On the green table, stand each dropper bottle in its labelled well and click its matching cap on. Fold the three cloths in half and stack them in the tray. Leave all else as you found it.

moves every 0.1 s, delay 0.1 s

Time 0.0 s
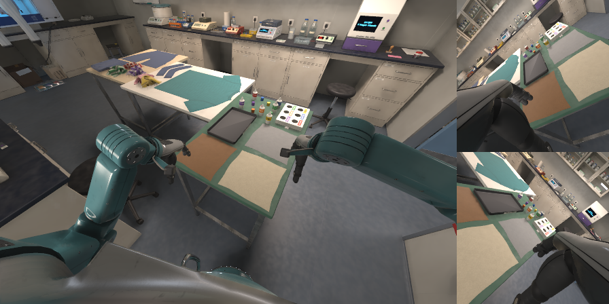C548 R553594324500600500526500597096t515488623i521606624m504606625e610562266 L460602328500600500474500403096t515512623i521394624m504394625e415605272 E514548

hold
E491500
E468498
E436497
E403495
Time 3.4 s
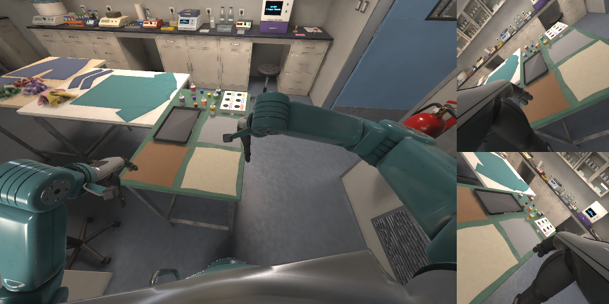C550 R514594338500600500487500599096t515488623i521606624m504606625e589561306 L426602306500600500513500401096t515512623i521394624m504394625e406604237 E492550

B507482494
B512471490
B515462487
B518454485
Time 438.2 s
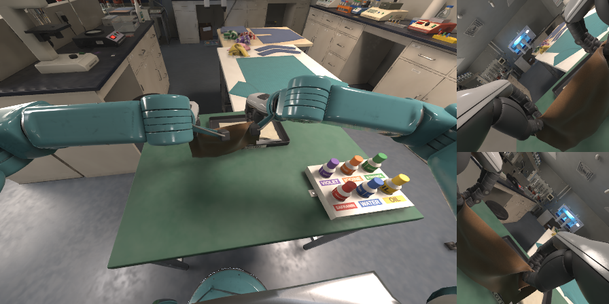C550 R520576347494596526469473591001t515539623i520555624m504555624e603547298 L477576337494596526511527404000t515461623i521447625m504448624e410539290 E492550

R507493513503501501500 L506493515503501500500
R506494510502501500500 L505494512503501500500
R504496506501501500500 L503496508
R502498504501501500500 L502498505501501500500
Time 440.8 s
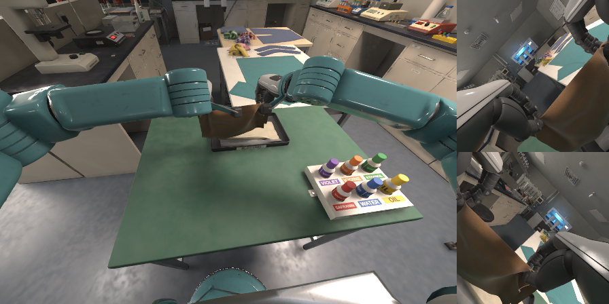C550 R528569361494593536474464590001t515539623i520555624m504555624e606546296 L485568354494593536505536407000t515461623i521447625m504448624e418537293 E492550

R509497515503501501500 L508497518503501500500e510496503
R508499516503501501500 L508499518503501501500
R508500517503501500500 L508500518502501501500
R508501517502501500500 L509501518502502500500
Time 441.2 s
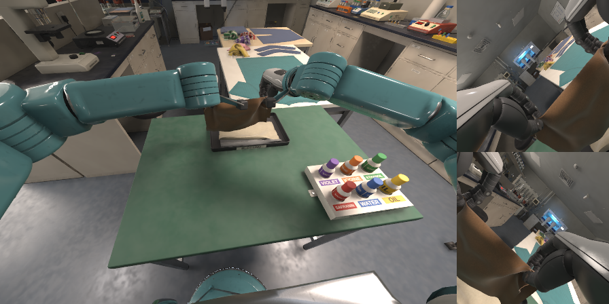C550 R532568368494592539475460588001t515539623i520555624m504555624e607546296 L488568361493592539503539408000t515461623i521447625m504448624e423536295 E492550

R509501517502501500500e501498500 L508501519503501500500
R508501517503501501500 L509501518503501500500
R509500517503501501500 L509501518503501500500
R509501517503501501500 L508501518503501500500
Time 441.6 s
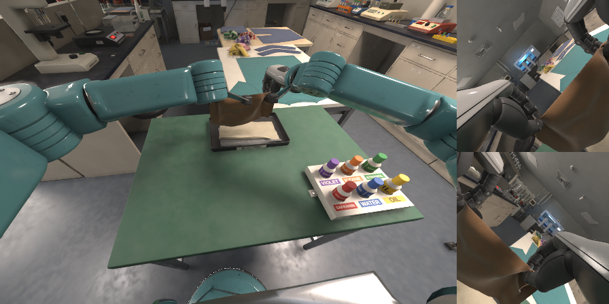C550 R535568375494590543477457587001t515539623i520555624m504555624e607546295 L492568369494590542502543410000t515461623i521447625m504448624e428537296 E492550

R508503517503501500500 L507503518503501501500
R508505516503501500500 L508504517
R507507515502501500500 L508507517503501500500
R507509515502501501500 L507508516503501500500
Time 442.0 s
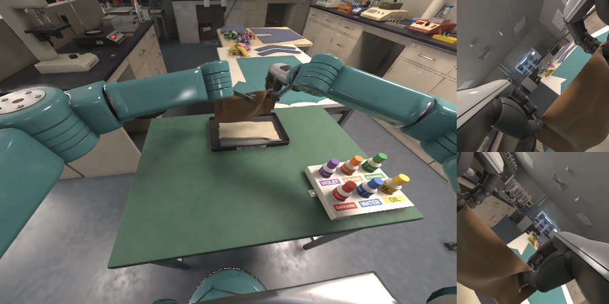C550 R539570382494589546478454586001t515539623i520555624m504555624e606548296 L495569376494589546501546411000t515461623i521447625m504448624e434539296 E492550

R506509514503501500500 L506510514503501500500e511503501
R505509512503501500500 L505509513502501500500
R504508509 L504507511502501500500
R504506507501501501500 L503506508
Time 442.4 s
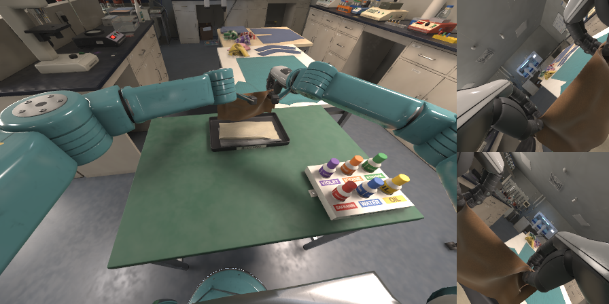C550 R541573387494587549479451585001t515539623i520555624m504555624e605550296 L497573382494587548499548412000t515461623i521447625m504448624e438540297 E492550

R503504505 L503504505
R502502503501500500500 L502502503501500500500
hold
L500501500
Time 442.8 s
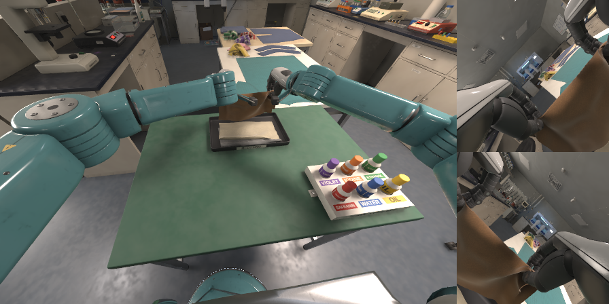C550 R542574388494587550480450584001t515539623i520555624m504555624e605551296 L498574384494587549499549413000t515461623i521447625m504448624e440541297 E492550

R500500500
hold
hold
hold
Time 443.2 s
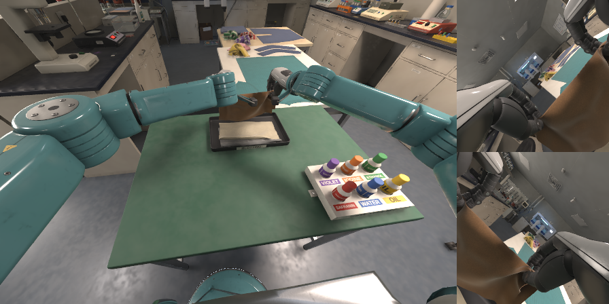C550 R542574388494587550480450584001t515539623i520555624m504555624e605551296 L498574384494587549499549413000t515461623i521447625m504448624e440541297 E492550

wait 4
R500502500 L500501500
R500503500 L500503500
R500506500 L500506500
R500508500 L501508500
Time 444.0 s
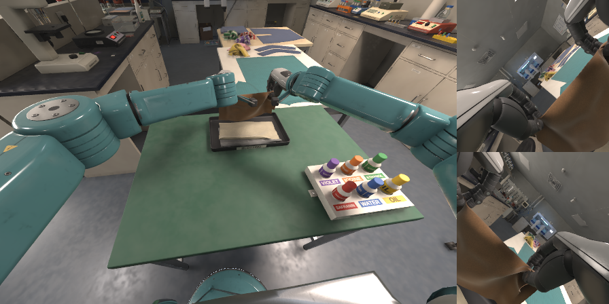C550 R542575388494587550480450584001t515539623i520555624m504555624e605551296 L498575384494587549499549413000t515461623i521447625m504448624e440542297 E492550

R500511499 L501511499
R500513499 L500513499
R501514499 L500513499
R501513499e500502499 L500513499
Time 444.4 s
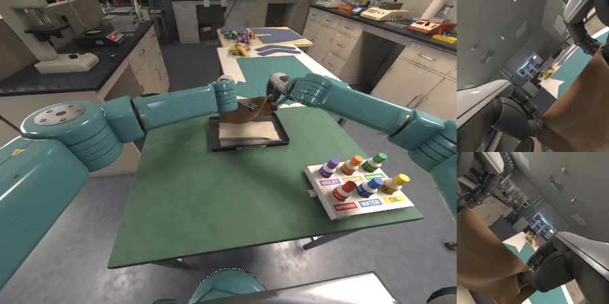C550 R542580388494587550480450584001t515539623i520555624m504555624e605554295 L498580383494587549499550413000t515461623i521447625m504448624e440545296 E492550

R501513499 L501513498
R500513498 L500513498
R500514498 L500514498
R500513498 L500513497
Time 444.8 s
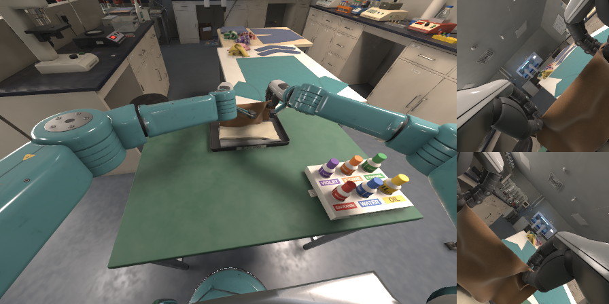C550 R542586388494587550480450584001t515539623i520555624m504555624e605556294 L498586383494587549499549413000t515461623i521447625m504448624e440548296 E492550

R501512497499499500500 L501512495500499500500
R501511495498499500500 L501511494498499500500
R501511494497499500500 L501510493497499500500
R501511493497499500500 L501510492497499499500
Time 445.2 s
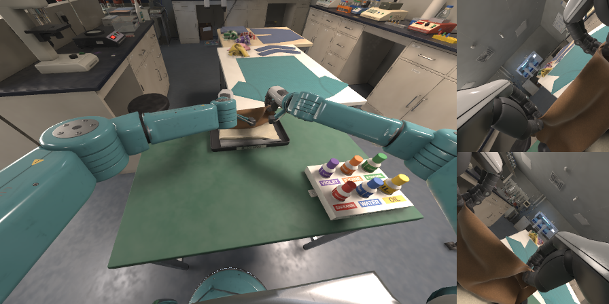C550 R542591386494587548479452585001t515539623i520555624m504555624e606557293 L499591381494588548500548412000t515461623i521447625m504448624e440551296 E492550

R501509493497499499500 L501510491497499499500e499501500
R501509492497499499500 L501509491497499500500
R501508492496499499500 L501508491496499500500
R501508491495499500500 L502509490496499499500
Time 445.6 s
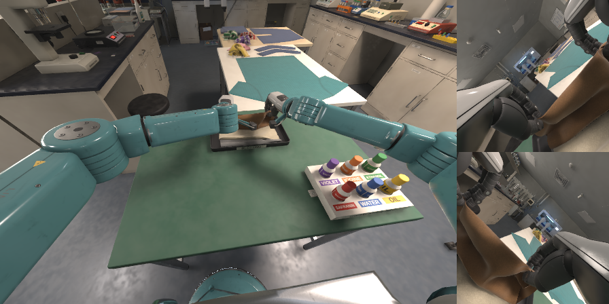C550 R543595383494590544477456587001t515539623i520555624m504555624e607558292 L499595377494590544502544410000t515461623i521447625m504448624e440552295 E492550

R501507491495499500500 L501508490496499499500t501492498
R501508491496499499500 L501507490495499499500
R501507491496499499500 L502506490495499500500
R501506491495500499500 L501506490495499500500m500502499
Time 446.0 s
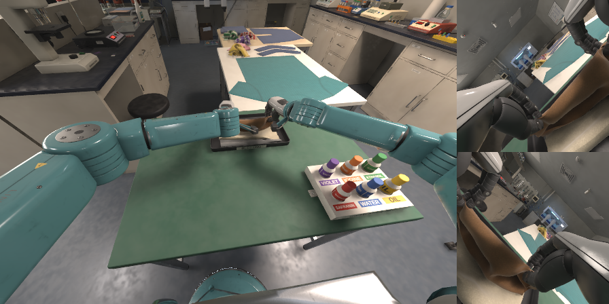C550 R543598379494592538476462589001t515539623i520555624m504555624e608557291 L500598372494592538503538408000t515460624i521446625m504448624e439553295 E492550

R502505491495500499500 L502506490496500499500i500507498
R501505491495499499500 L501505490496500499500
R501504491496499500500 L501505491496500499500
R501503493497500500500 L501504492496500500500t501491497m500503499
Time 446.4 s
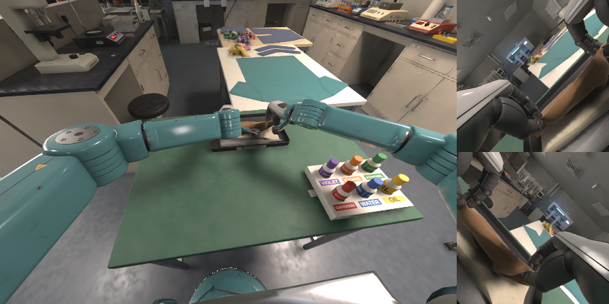C550 R544600375495595532475468591001t515539623i520555624m504555624e610557291 L500600368495594532504533406000t516461624i522447625m504448624e438554295 E492550

R501503495498500499500 L501503495497499500500
R500502497498500499500 L501501497
hold
L500500499
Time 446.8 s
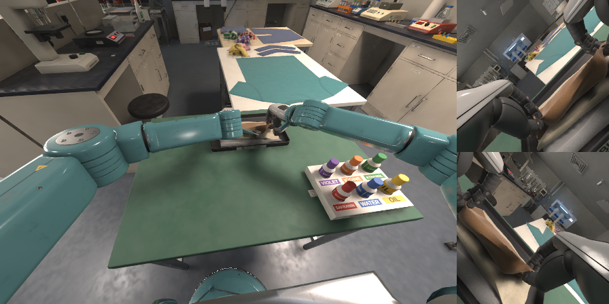C550 R544601373496596529475471592001t515539623i520555624m504555624e610556290 L501601366495596529505529405000t516461624i522447625m504448624e439554295 E492550

R500500500
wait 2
R500500499
R500501498 L500500499499501500500
R501501496 L500501497
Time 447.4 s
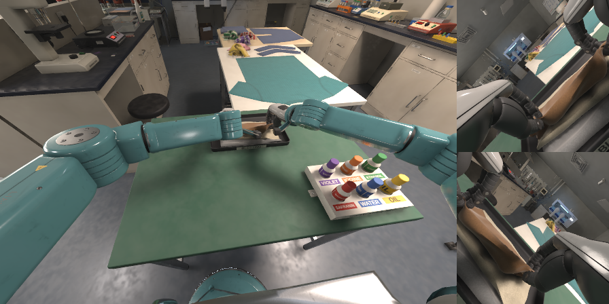C550 R544601372496596529475471592001t515539623i520555624m504555624e610556290 L501601365495596529505529405000t516461624i522447625m504448624e438554295 E492550

R501501495 L500501496
R501502495499500500500 L501502495499500499500
R501502495 L501502495e498498501
R501502496e502497499
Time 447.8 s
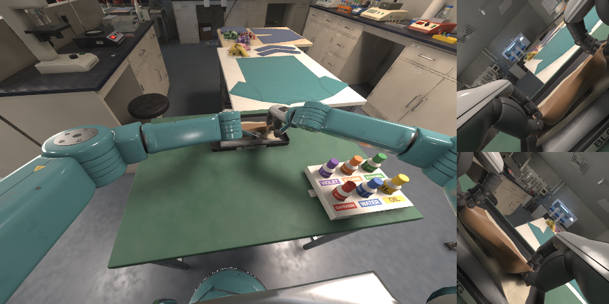C550 R544602370495596528475472593001t515539623i520555624m504555624e611557289 L501602364496596528504528404000t516461624i522447625m504448624e437554295 E492550

R501501497 L500501498499501500500
hold
hold
L500500500
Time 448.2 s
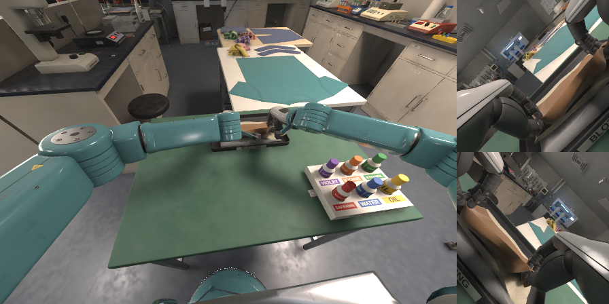C550 R545603369496596528475472593001t515539623i520555624m504555624e612556289 L501603363496596527504527404000t516461624i522447625m504448624e437554295 E492550

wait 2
Rt501504498i500497499m500499500 Lt500493498i499504498m501500500
Rt500495500i501505500m500507500 Lt500503500i499495500m500492501
Rt500486501i501514501m500514501 Lt500514501i500485501m500484501
Rt500483502i500517501m500516501 Lt500518501i500482500m500485500
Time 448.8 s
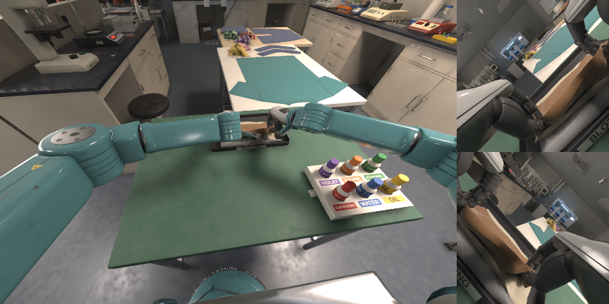C550 R545603369496596528475472593011t515535623i521560625m504561625e611556289 L501602363496596527504527404007t516464624i521442625m504441625e437554295 E492550

Rt500486501i500513501 Lm500486500
Rt500493500
Lm500496500
hold
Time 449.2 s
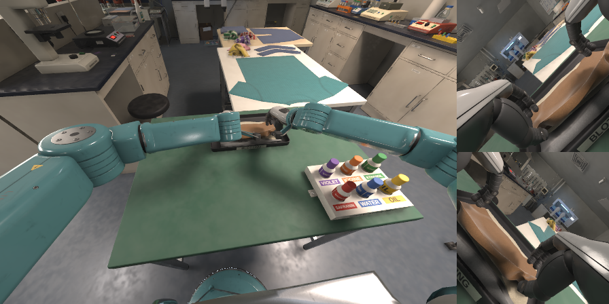C550 R545603369496596528475472593036t515522624i521572626m504572625e611556289 L501602363496596527504527404035t515478625i521428625m504428625e437554295 E492550

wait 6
R500499499500501500500t500494500i500505500m500505500 L500499499t500505500i500495500m500495500
R500498498t500493500i500507500m500507500 L500498498t500507500i500493500m500493500
R500497496 L500497496
R501495494 L501496494
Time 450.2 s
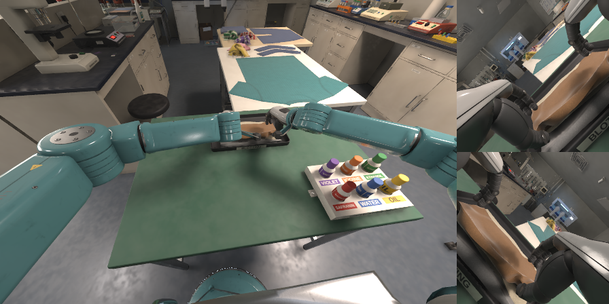C550 R545602369496596528475472593048t515516624i521578626m504578626e612556289 L501602362496596527504527404047t515484625i521422625m504422625e437553295 E492550

R501493492499500500500 L501494492
R502492491499501500500 L501492491
R502492490 L501491491
R501492490 L501491492
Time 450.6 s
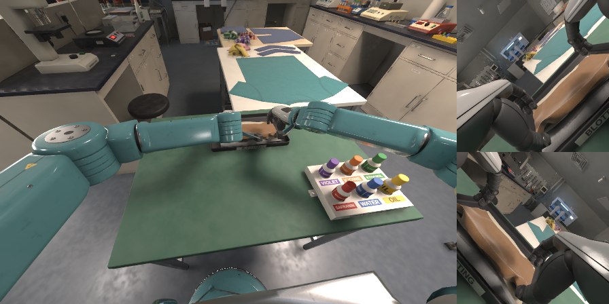C550 R545599365496596527476473593049t515515624i521579626m504579625e614554287 L501599358496596527504527404049t515485625i521421625m504421625e435552295 E492550

R501491491499501500500 L501491492
R501490492 L501490493
R502490493 L500490493499501501500
R501490493499501500500 L501490493
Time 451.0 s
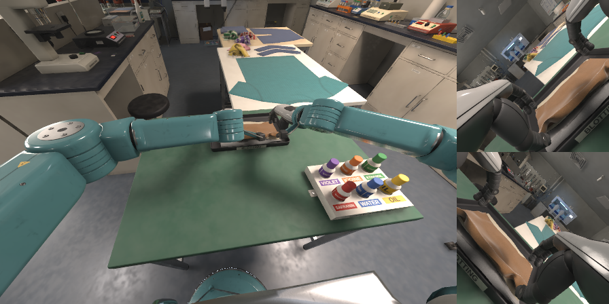C550 R546595361496596526477473594049t515515624i521579626m504579625e615553286 L502595355496596527503527404049t515485625i521421625m504421625e434551295 E492550

R501491494 L500491495
R501492495 L500492496
R501495496 L500495497
R500497497 L501497498
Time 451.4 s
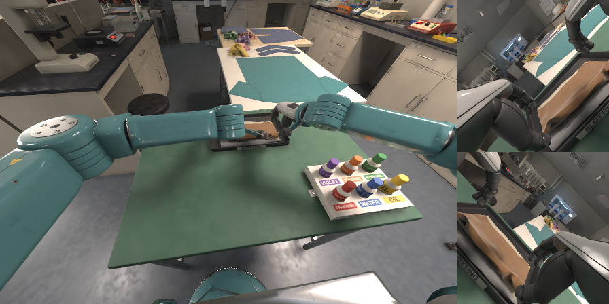C550 R546592359496597526478474594049t515515624i521579626m504579625e616551285 L502592353496596526502526404049t515485625i521421625m504421625e434549296 E492550

R500498499 L500499499499501499500
hold
L500500500500500500500
hold
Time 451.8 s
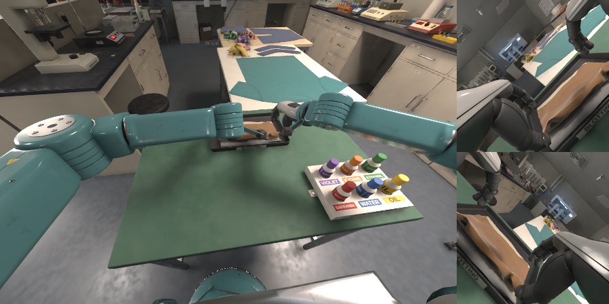C550 R546591359496597526478474594049t515515624i521579626m504579625e617551285 L502591353497597526502526403049t515485625i521421625m504421625e433549296 E492550

hold
R500499499t500495500i500505500m500505500 L499499499t500505500i500495500m500496500
R499496498499500500500t500489500i500511500m500511500 L497497497499500500500t500510500i500490500m500490500
R500492497498500499500t500484500i500515500m500515500 L495493495t500515500i500485500m500485500
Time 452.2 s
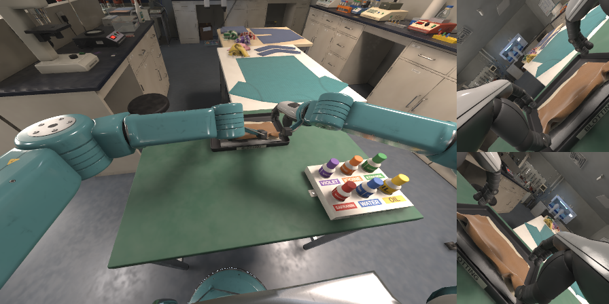C550 R546590358496597525478475594058t515511624i521584626m504584626e617551285 L501591352497597525502526403058t515489625i521417625m504417625e433549295 E492550

R499488496498500499500t500484501i500515500m500515500 L492489493499500500500t500516500i500484500m500484500e491491500
R499484494498500500500t500489500 L489485491498500500500
R499481492497500500500 L486482489497500500500
R499479491496500499500 L484481487497500500500
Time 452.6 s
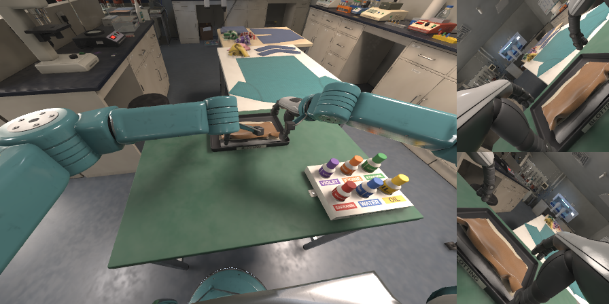C550 R546584356497598522478478595089t515495625i521599626m504598626e617548285 L497585349497597523502523403089t515505625i521401625m504402625e428545295 E492550

R498480491496500499500 L481482486497500500500
R497481491497500499500e499488503 L479483486497500499500
R497483491497500500500 L478484485497500499500
R498484492497500500500 L476485485497500500500
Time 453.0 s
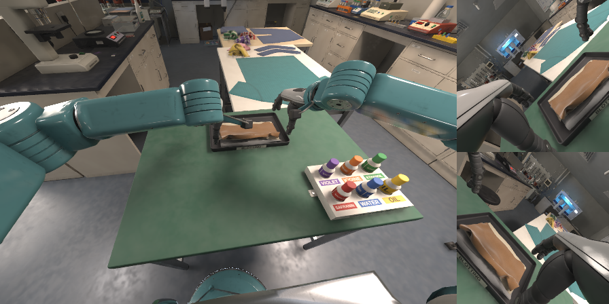C550 R545576352498598517478483596090t515494624i521599626m504599626e617544287 L489578343498598519502519402090t515506625i521401625m504401625e419542293 E492550

R497485492497500500500 L475487486497500500500e476490492
R497486492497500499500 L475488486497500500500
R497487492 L475487486497500500500
R497487492498500500500 L475487485497500500500
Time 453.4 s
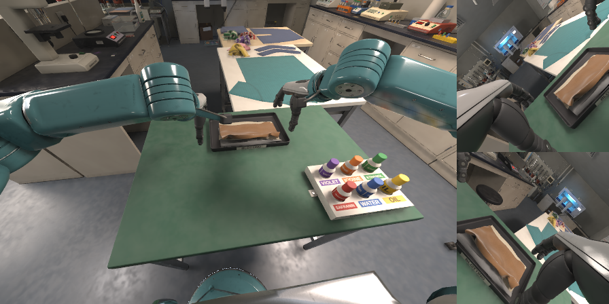C550 R544570348499599514477486596090t515494624i521599626m504599626e616541288 L478572336498599516502516401090t515506625i521401625m504401625e408538289 E492550

R497486492497500500500 L475488485497500500500
R497487492497500499500 L476489487
R497489493498500499500 L478489488498499500500
R498491494498500500500 L482491490497499500500
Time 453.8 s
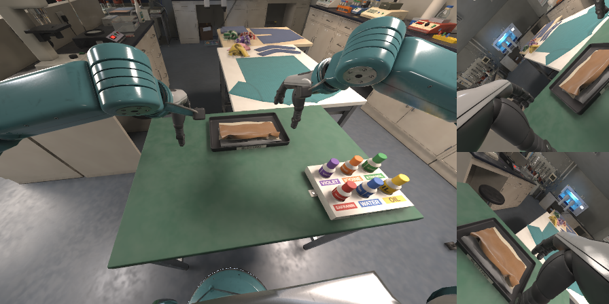C550 R543565345499599510477490597090t515494624i521599626m504599626e615538289 L468567331498599513502513401090t515506625i521401625m504401625e399537284 E492550

R499492495 L486493492
R499494497499500500500 L491495495
L495497497
R500499500 L497499499
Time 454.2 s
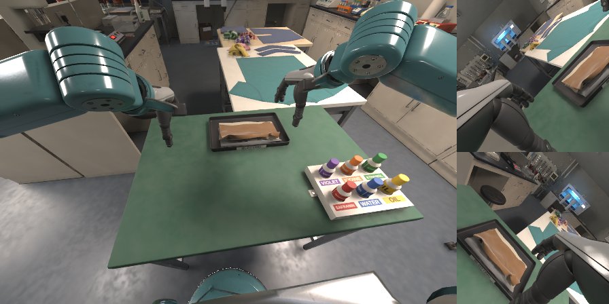C550 R542562343499600509477491597090t515494624i521599626m504599626e614537289 L464565328498599511503511401090t515506625i521401625m504401625e396536282 E492550

R500500500 L499500499
hold
hold
hold
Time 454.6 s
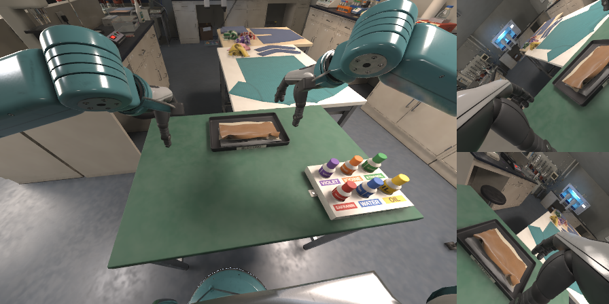C550 R542562343499600509477491597090t515494624i521599626m504599626e614537290 L463565328498599511503511401090t515506625i521401625m504401625e395536282 E492550

hold
hold
hold
hold
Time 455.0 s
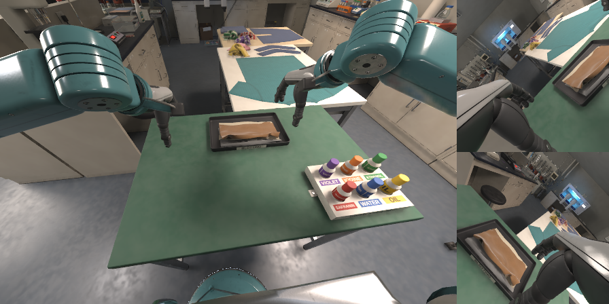C550 R542562343499600509477491597090t515494624i521599626m504599626e614537290 L464565328498599511503511401090t515506625i521401625m504401625e395536282 E492550

done
